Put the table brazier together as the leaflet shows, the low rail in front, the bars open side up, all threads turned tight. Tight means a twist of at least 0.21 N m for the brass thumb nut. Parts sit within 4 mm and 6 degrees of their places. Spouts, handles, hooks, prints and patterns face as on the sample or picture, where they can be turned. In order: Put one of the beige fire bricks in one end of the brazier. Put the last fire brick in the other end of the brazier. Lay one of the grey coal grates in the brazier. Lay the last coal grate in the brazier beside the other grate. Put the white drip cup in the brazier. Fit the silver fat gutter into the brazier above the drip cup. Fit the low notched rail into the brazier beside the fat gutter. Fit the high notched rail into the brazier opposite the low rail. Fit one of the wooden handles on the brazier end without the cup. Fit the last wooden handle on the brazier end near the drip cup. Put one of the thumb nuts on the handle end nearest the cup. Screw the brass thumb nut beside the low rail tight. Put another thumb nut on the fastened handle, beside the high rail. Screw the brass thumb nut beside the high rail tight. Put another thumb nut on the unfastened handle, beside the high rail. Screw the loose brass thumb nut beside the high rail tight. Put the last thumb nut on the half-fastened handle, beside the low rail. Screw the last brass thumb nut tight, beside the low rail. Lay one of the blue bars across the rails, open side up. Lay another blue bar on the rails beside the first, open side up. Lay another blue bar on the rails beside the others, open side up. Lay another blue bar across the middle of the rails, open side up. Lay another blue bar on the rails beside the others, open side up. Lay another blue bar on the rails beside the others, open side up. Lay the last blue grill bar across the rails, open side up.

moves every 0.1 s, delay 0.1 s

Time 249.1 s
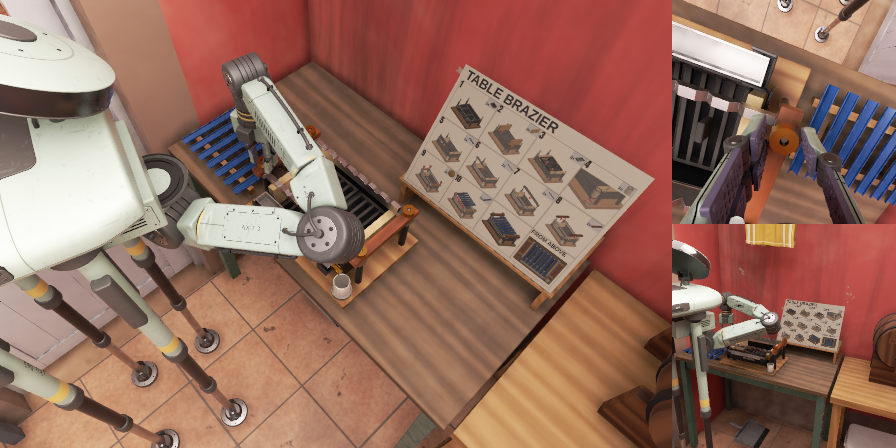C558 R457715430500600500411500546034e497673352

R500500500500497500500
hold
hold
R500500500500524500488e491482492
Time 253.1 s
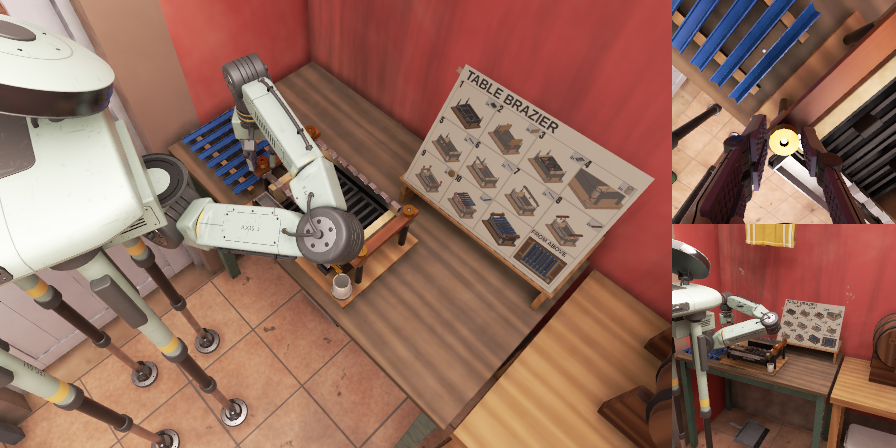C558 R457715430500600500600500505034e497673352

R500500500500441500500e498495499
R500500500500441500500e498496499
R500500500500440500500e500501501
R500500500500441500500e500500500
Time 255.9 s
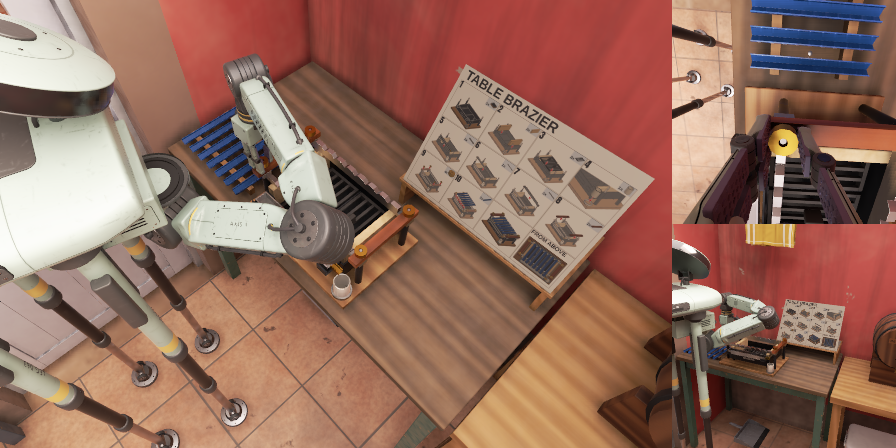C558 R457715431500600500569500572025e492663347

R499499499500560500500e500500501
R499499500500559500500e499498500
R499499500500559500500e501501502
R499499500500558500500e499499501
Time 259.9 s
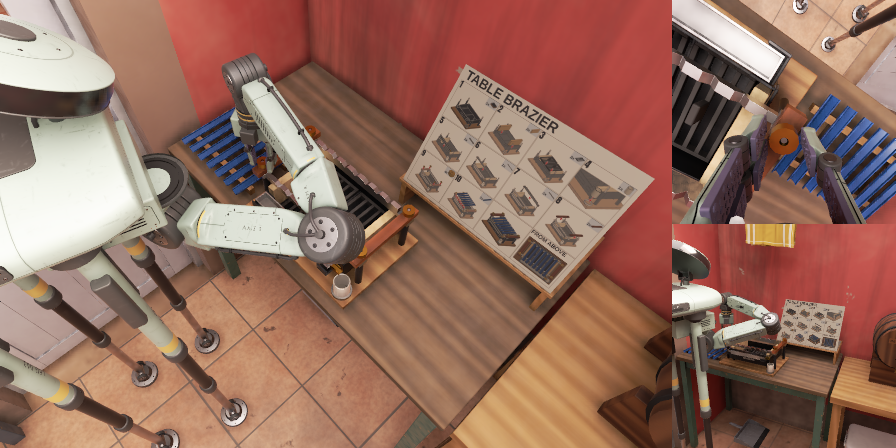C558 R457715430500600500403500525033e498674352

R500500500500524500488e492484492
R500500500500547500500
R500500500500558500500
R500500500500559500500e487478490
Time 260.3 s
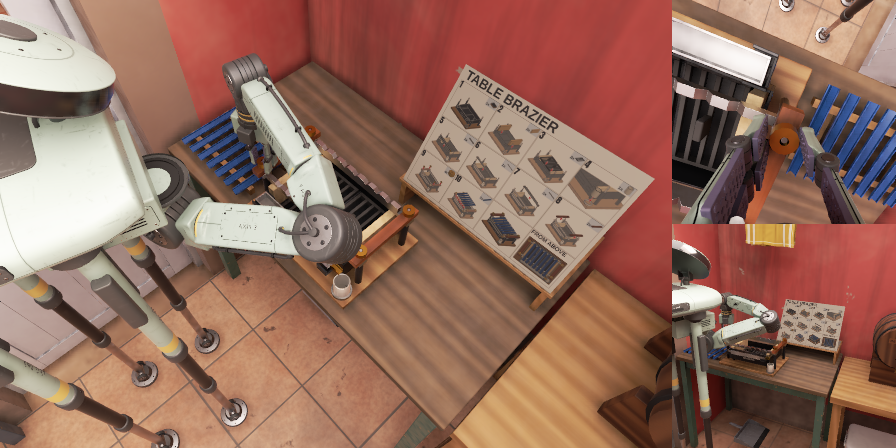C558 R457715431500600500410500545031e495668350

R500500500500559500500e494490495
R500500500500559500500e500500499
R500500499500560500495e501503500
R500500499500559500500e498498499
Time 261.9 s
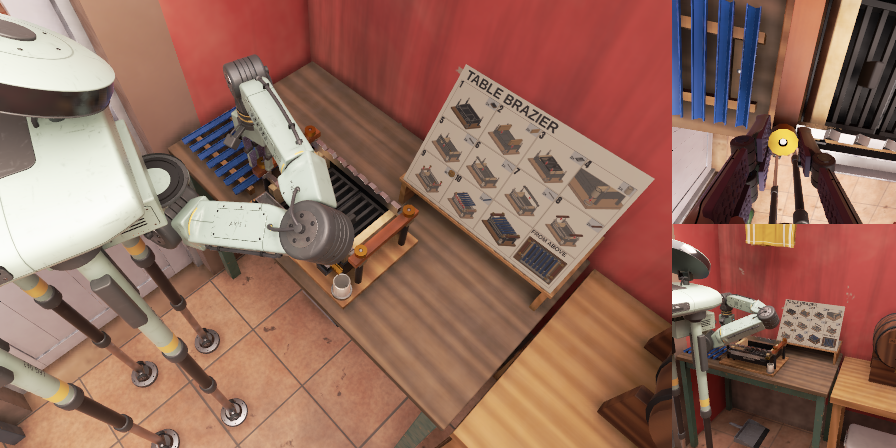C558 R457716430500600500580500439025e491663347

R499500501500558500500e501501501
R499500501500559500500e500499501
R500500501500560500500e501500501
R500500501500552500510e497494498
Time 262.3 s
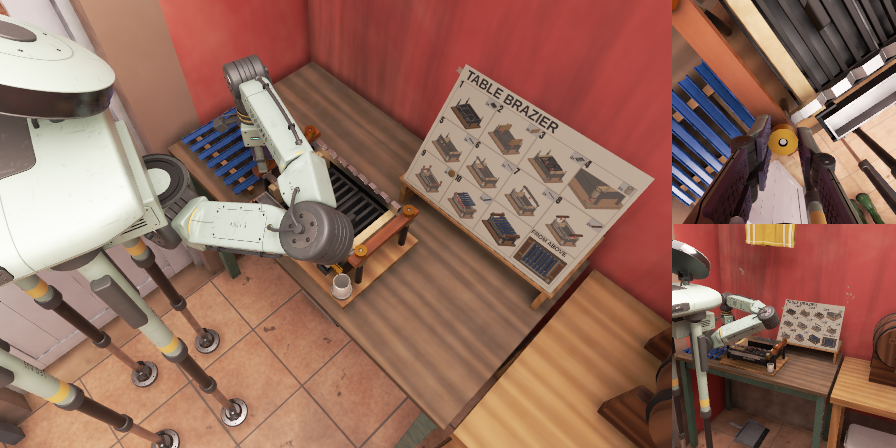C558 R457716430500600500498500400025e491663347

R500500501500514500508
R500499501500471500500
R500500500500446500500
R500500500500440500500e515528513
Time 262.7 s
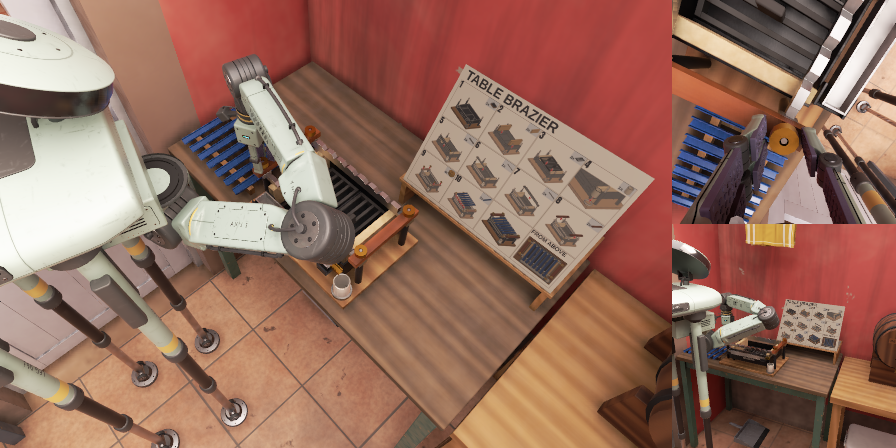C558 R457715430500600500474500403033e493666349

R500500500500440500500e505510505
R500500500500440500500e501502501
R500500500500441500500e501502501
R500501500500441500500e500500501
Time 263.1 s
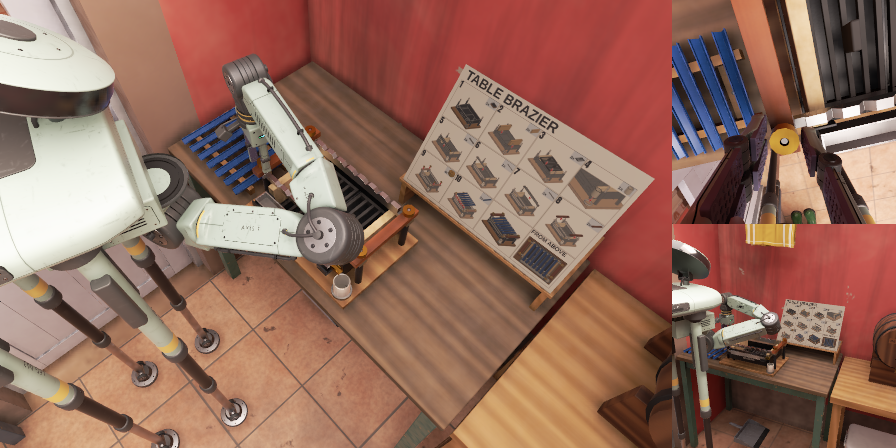C558 R457715430500600500555500416033e497673351

R500500500500442500500e500500501
R500500500500441500500e498496500
R500500500500441500500e500499500
R500500500500440500500e501501501
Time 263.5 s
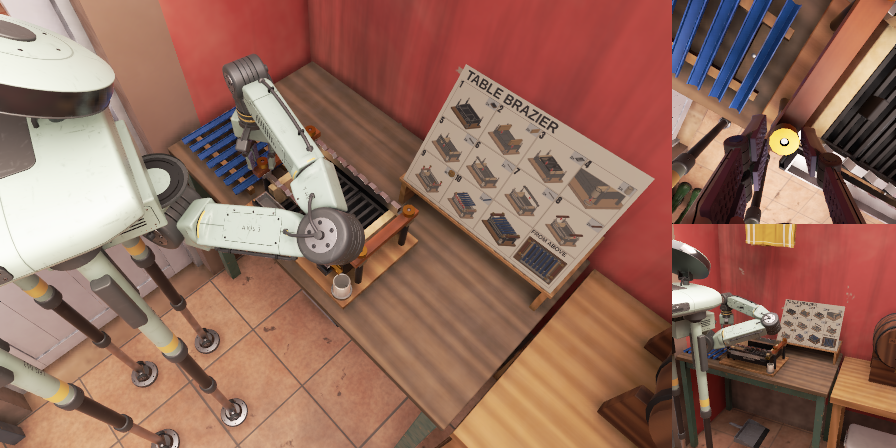C558 R457715430500600500599500483033e497673352

R500500500500440500500e501501501
R500500500500441500500e500500500
R500500500500440500500e499497497
R500500500500440500500e500499498
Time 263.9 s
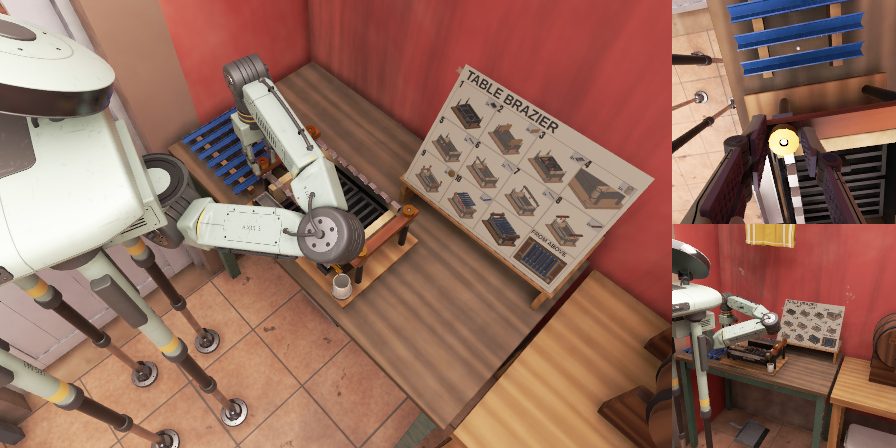C558 R457716430500600500578501563033e497673352

R500500500500440500500e501501500
R500500500500440500500e501502501
R500500500501441500500e500502500
R500500500501442500500e498498499
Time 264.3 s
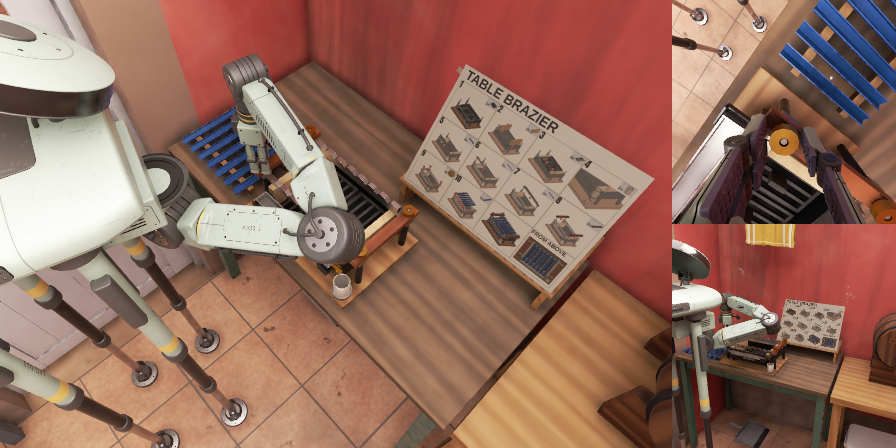C558 R457716430500600500505500600033e497674352

R500500500500440500500e500499499
R500500500500441500500e501502501
R500500500500440500500e501502501
R500500500500444500500e501502502
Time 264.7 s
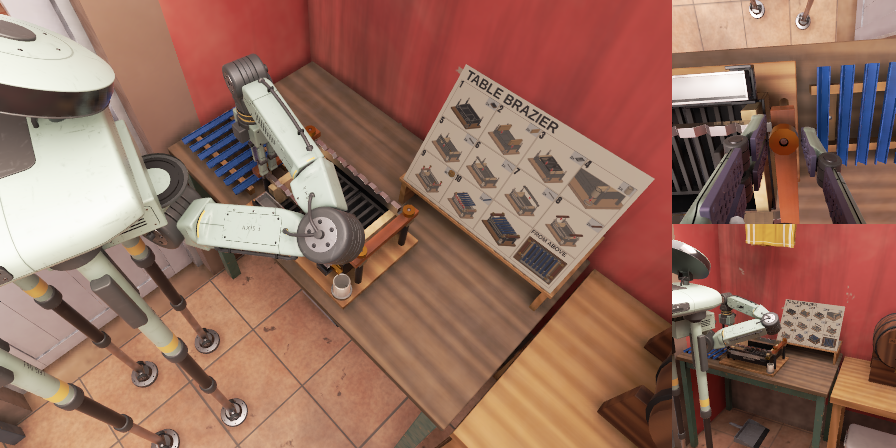C558 R457715430500600500430500571033e497674352

R500500500500463500500e500500500
hold
hold
hold
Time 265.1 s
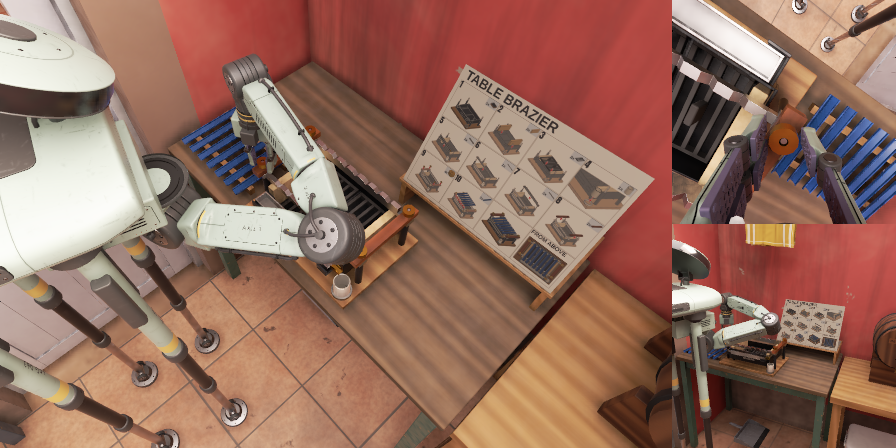C558 R457716430500600500403500525033e498674352

R500500500500521500483
R500500500500541500500e486473487
R500499499500553500500
R500499499500554500500e486477490
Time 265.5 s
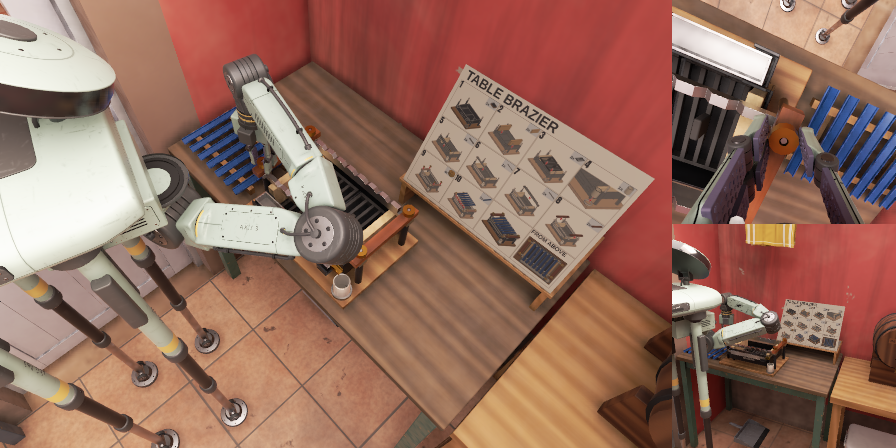C558 R457716431500600500413500550027e495669350

R500499499500553500500e495492497
R500499499500554500500e498497500
R500499499500553500500e498498500
R500499499499553500500e501501502
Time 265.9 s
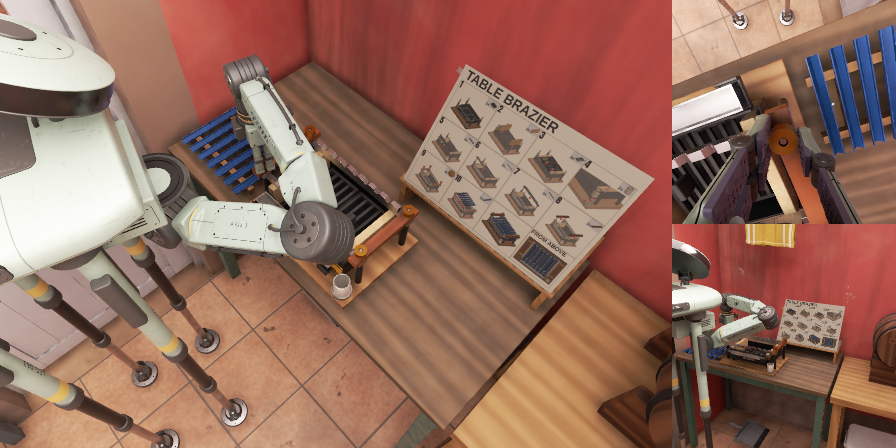C558 R457716431500600500471500596025e492664347

R500499499499553500500e502502502
R500499499500553500500e500500501
R500499499500553500500e499499500
R499499500500554500500e501501501
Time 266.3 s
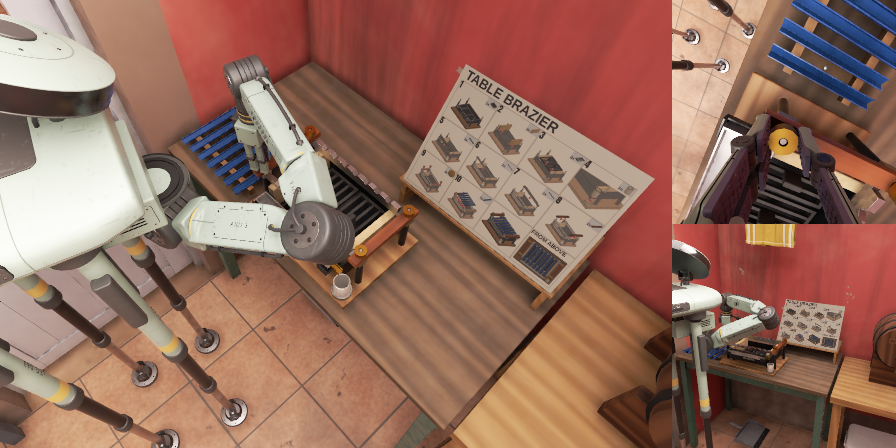C558 R457716431500600500543500590025e492664347

R499499500500553500500e502502502
R499499500500553500500e500499501
R499499500500553500500e499498500
R499498500500554500500e501501500
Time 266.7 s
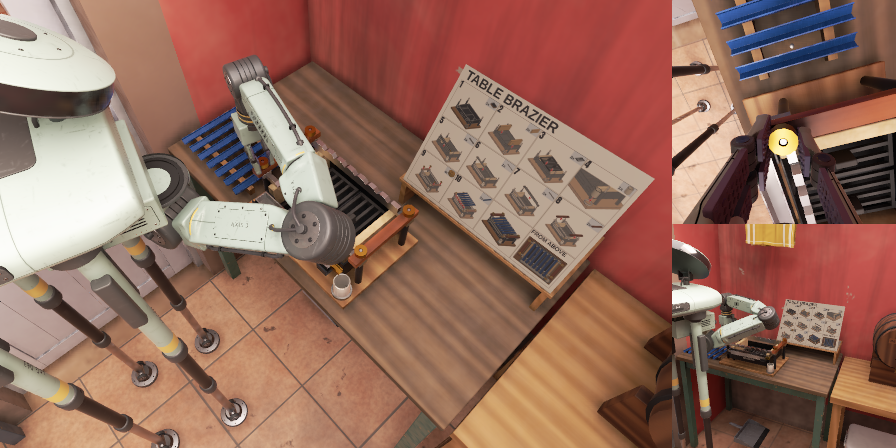C558 R457716430500600500589500545025e492664348

R499498500500554500500e502502501
R499498500500552500500e500499500
R499498500500547500500e500499500
R499498500500542500500e498496499
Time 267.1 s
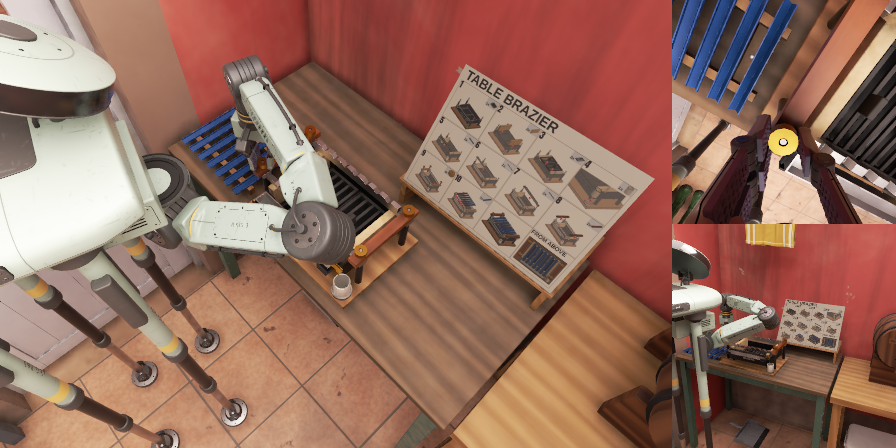C558 R457716430500600500596500472025e492664348

R499498500500539500500e501500500
R500498500500538500500e499498499
R500498501500538500500e501500500
R500498501500536500500
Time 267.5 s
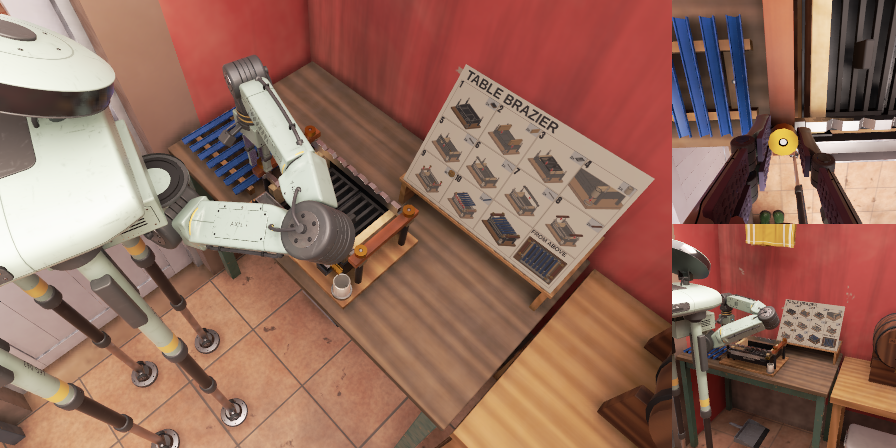C558 R457716430500600500564500423025e492664348

R500498501500524500500
hold
hold
hold
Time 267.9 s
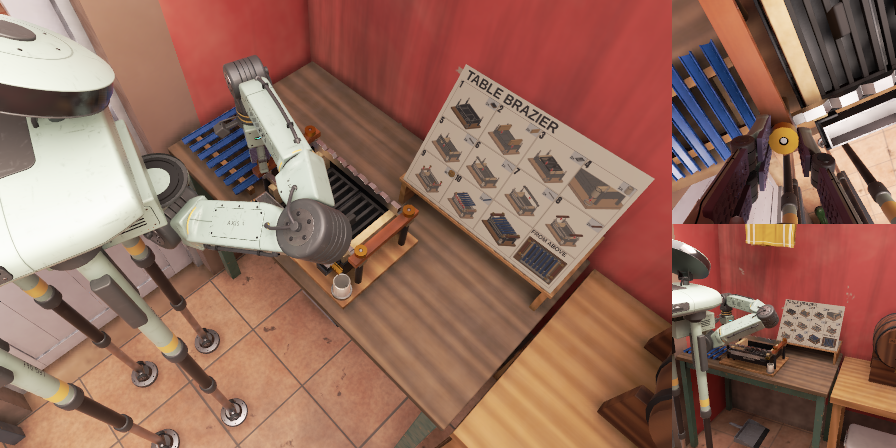C558 R456716430499600500529500404025e491662347

R500500500500500500500
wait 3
R500500500500500500511
hold
hold
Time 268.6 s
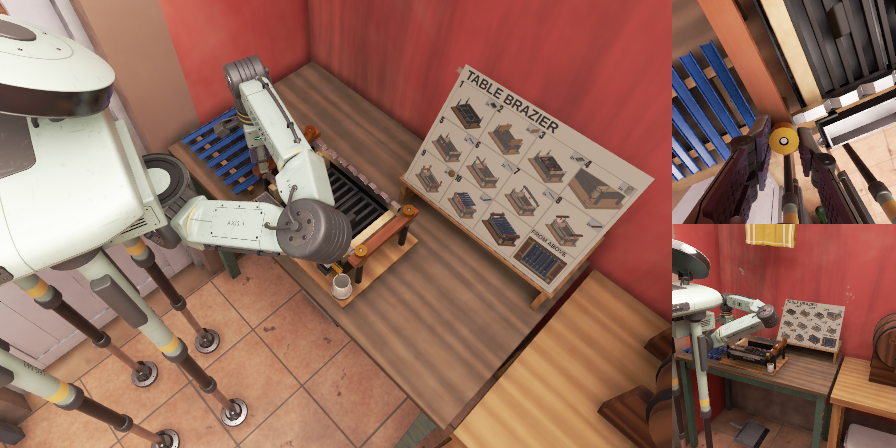C558 R456716430499600500529500404028e491662347

hold
R501495500
R501484500
R501475502501500499493
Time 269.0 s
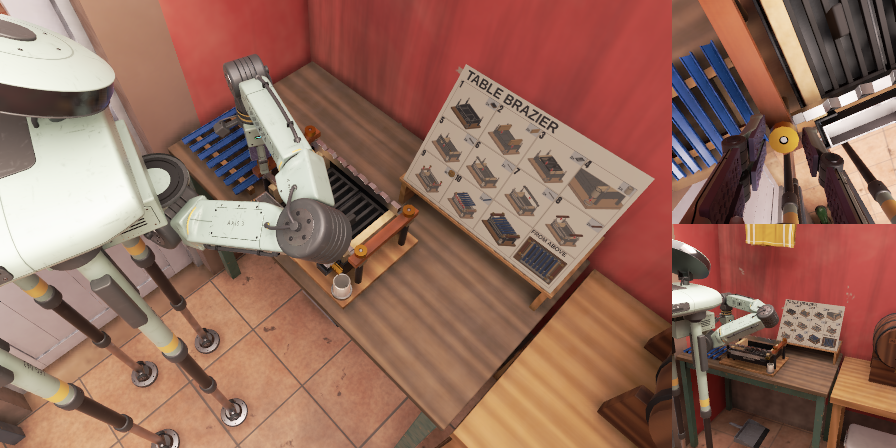C558 R457715430499600499529500404036e490661347

R499473506501497499500
R497479512500493500500
R495492519499488500500e515506531
R495503524499484500500e521515539
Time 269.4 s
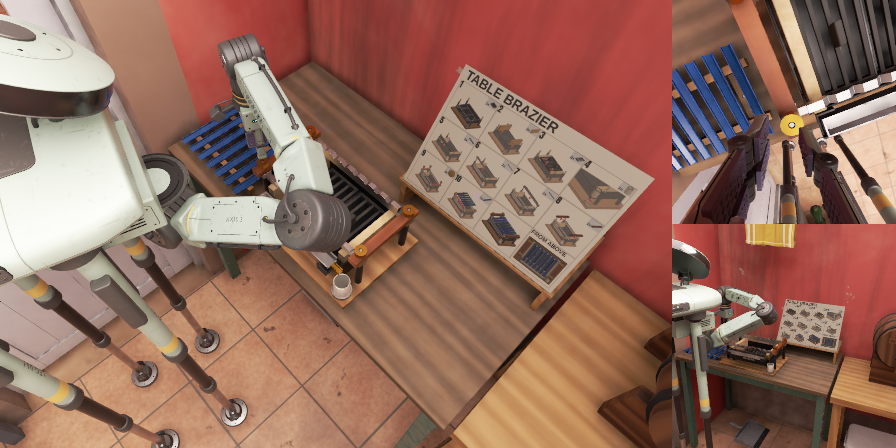C558 R456705434500600500535500406029e490658350

R494510527500482500500e519515541
R494515527500482500500
R494524524501484500500
R495534521501486500500
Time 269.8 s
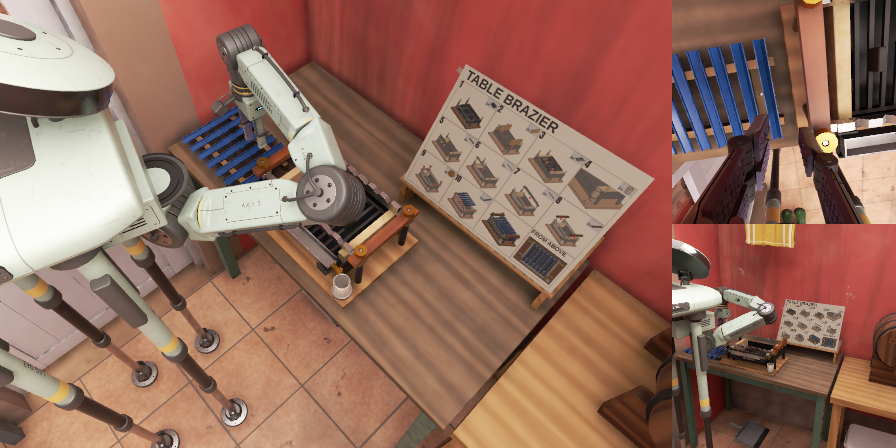C558 R454710444500600499557499418029e497663366

R496545515500490500500
R497549509500494500500
R498548504501497500500e506519505
R500541501e504516501
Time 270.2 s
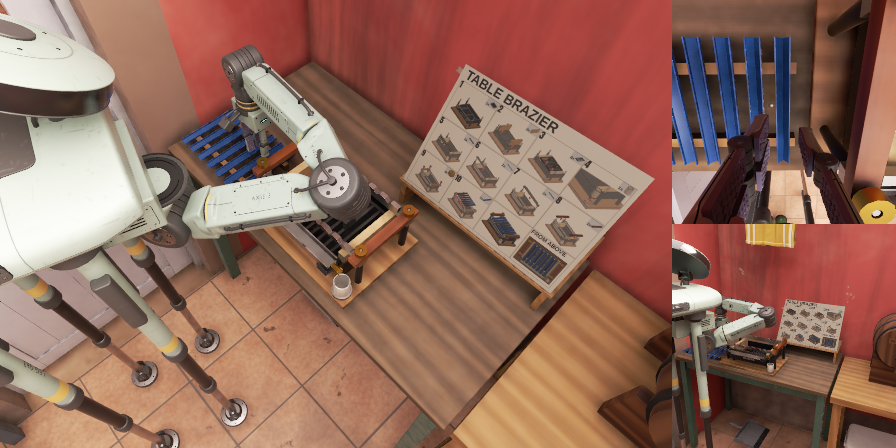C558 R452728450500600499567499426029e502671375

R500531500e503512500
R500520500
R500508500
hold
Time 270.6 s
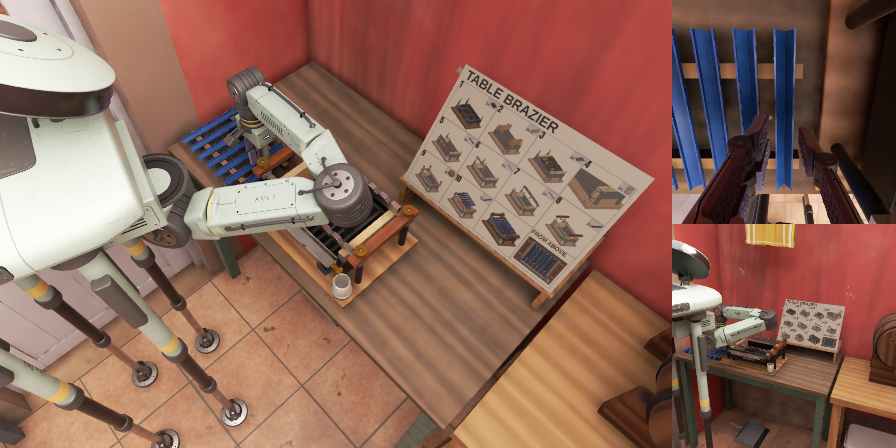C558 R452739450500600500567500426029e503676375

hold
R500507500
R500515500
R500518499
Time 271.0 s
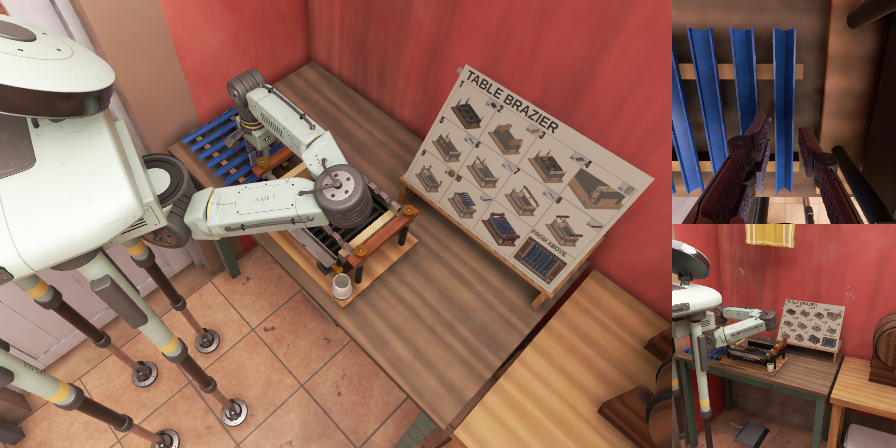C558 R452741450500600500567500426029e503677375

R500514500500499500500
R500511500
R500508500
hold
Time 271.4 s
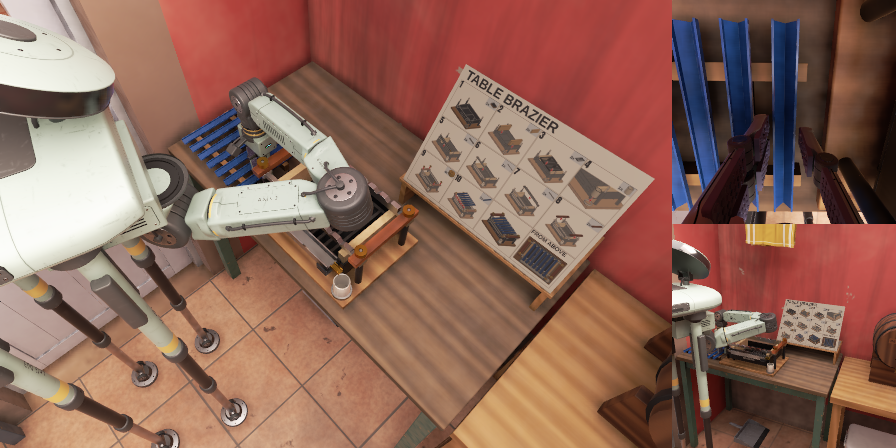C558 R452747450500600500568500426029e504680376

R500501500
hold
R500500500500500500488
hold
hold
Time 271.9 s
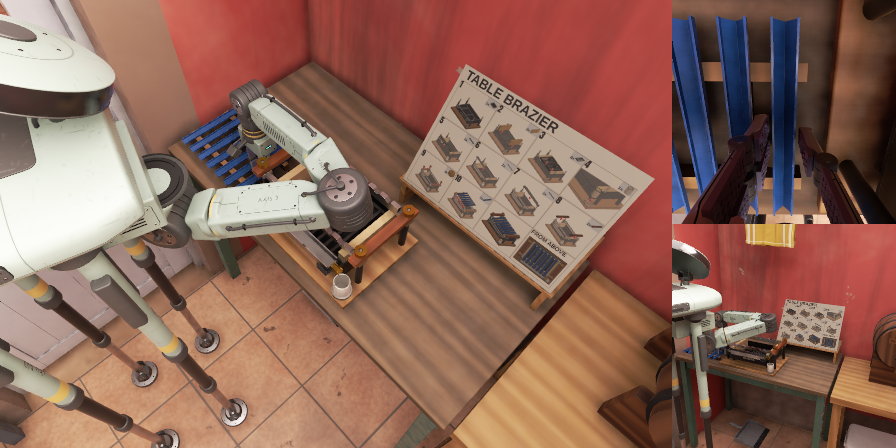C558 R452748450500600500568500426029e504681376

hold
hold
hold
R500500500500500500494
hold
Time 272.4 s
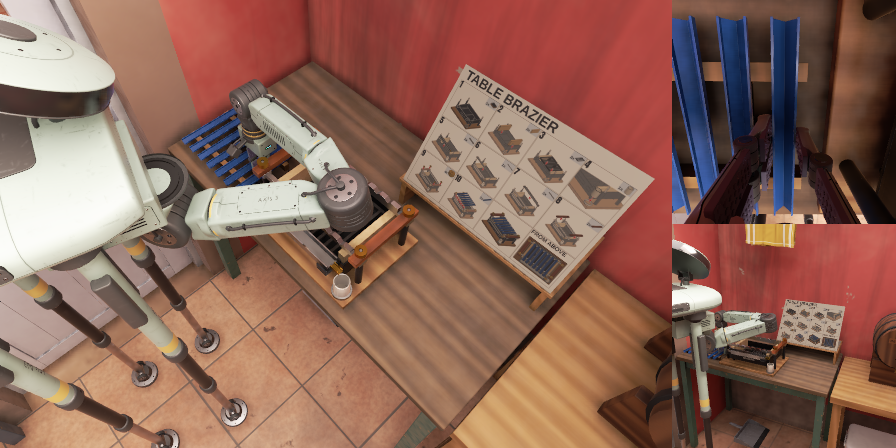C558 R452748450500600500568500426022e504681376

hold
hold
hold
R500490500
R500479500
